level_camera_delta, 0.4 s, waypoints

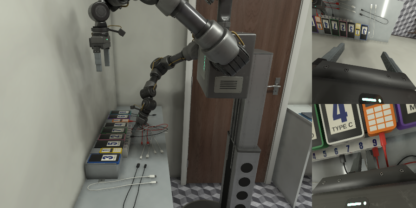R -149 661 1310, -50 87 -1, -2 0 100, 16. L -221 163 918, 0 100 0, -6 0 -100, 110. Base. Camera 1502, 0 34 94, 100 0 0

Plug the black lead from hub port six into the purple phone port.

R503493501500498500514 L500500501 B500500499
